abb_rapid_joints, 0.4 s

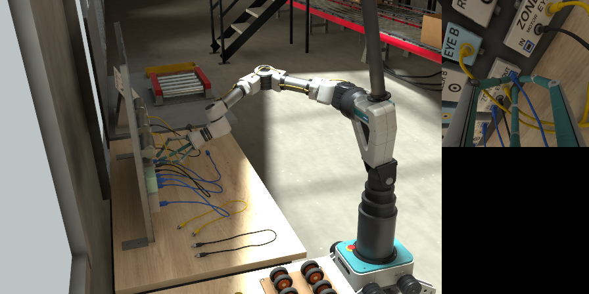R joints 113 48 -110 89 -151 38 82, 894 -265 92, 93 1 -36, -36 3 -93, 21, tips 0 -17 200, 15 9 199, -14 7 199. Torso joints 210. Base. Camera 1006 1560 986, -18 -88 -43, -97 23 -7
MoveAbsJ [112.6,48.3,-109.7,89.2,-151.2,38.1,81.7], vmax, fine, tool0;
g_MoveTo 20.9;
Set_thumb [0.0,-17.4,199.6];
Set_index [15.1,8.8,199.5];
Set_middle [-14.0,7.1,199.1];
Set_torso [209.8];
Set_base [0.0,0.0,0.0];

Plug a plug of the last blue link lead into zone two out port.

MoveAbsJ [118.3,56.0,-110.4,103.6,-150.1,45.2,81.5], vmax, fine, tool0;
g_MoveTo 25.8;
Set_thumb [0.0,-18.1,199.7];
Set_index [16.3,9.1,199.0];
Set_middle [-17.5,10.8,200.3];
Set_torso [208.0];
